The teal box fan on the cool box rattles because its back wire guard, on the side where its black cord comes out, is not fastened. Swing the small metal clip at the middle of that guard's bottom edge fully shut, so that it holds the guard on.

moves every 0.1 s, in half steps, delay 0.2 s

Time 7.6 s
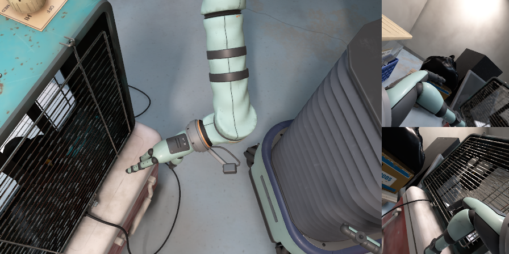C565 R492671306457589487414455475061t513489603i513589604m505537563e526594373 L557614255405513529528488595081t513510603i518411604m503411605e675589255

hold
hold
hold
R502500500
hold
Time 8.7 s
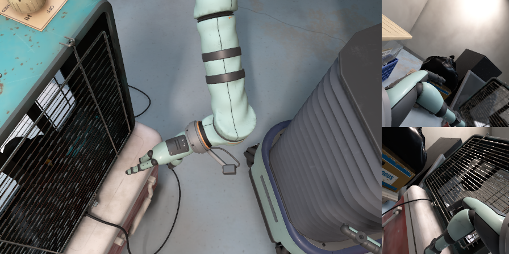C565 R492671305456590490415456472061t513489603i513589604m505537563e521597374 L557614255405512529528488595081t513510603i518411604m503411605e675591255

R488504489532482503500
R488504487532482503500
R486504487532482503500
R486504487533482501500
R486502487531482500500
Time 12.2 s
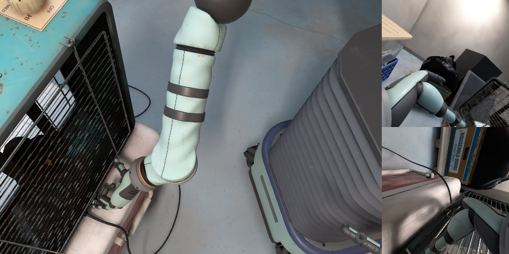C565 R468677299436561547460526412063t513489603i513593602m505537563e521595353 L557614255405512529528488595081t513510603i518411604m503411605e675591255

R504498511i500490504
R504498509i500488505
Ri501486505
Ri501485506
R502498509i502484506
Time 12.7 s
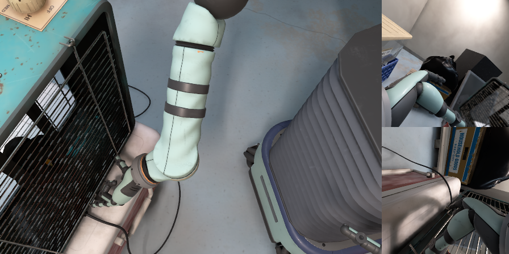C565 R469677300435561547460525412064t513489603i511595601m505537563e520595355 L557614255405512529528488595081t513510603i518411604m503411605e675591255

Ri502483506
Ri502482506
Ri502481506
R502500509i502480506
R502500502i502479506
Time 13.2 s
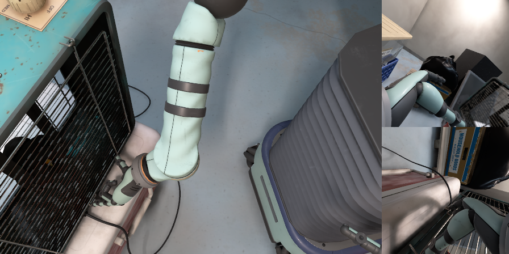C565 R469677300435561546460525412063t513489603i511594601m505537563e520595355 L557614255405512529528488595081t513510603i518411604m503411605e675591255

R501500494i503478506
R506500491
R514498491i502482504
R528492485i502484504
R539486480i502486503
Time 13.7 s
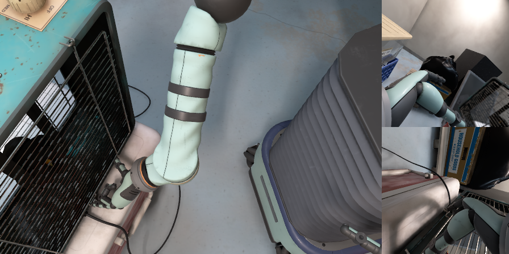C565 R468677298435560547460525412060t513489603i512587604m505537563e521595353 L557614255405512530528488595081t513510603i518411604m503411605e675591255

R551476472i500502500 L502496502
R563468464i499513497
R563464462i499515496
R558464465i499510497
R546468475
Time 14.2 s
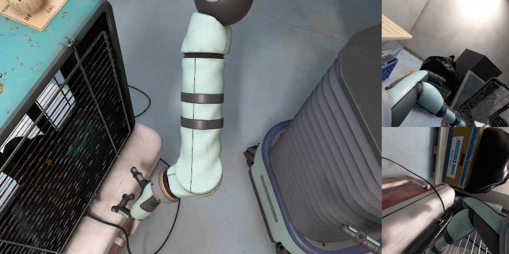C565 R480672291436560547460525412056t513489603i514579607m505537563e521594351 L557614255405512529528488595081t513510603i518411604m503411605e675591256

R530478486
R514488493
R504494499
hold
hold
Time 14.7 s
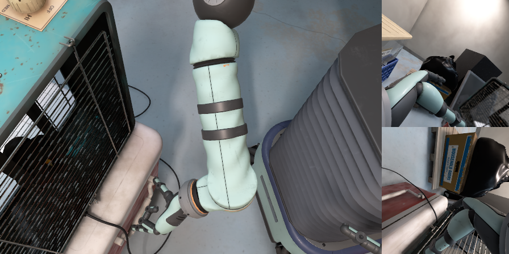C565 R490666285436560547460525412060t513489603i513589604m505537563e520592347 L557614255405512529528488595081t513510603i518411604m503411605e675591256

hold
hold
hold
hold
hold
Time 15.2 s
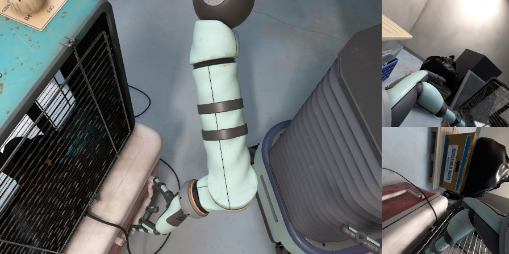C565 R490666285436560547460525412060t513489603i513589604m505537563e520592347 L557614255405512529528488595081t513510603i518411604m503411605e675591256

R502496500
hold
L502498500
hold
hold
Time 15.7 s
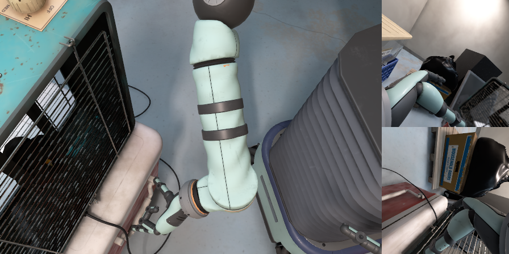C565 R491666285436560547459525412060t513489603i513589604m505537563e520592347 L557614255405512529528488595081t513510603i518411604m503411605e675591256

hold
hold
hold
hold
hold
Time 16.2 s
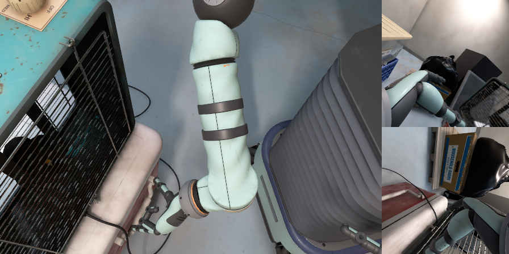C565 R491666285436560547459525412060t513489603i513589604m505537563e520592347 L557614255405512529528488595081t513510603i518411604m503411605e675591256

hold
hold
hold
hold
hold
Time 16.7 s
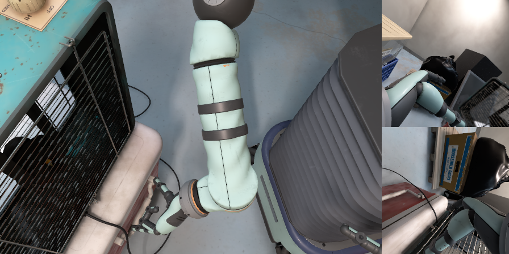C565 R491666285436560547459525412060t513489603i513589604m505537563e520592347 L557614255405512529528488595081t513510603i518411604m503411605e675591256

done
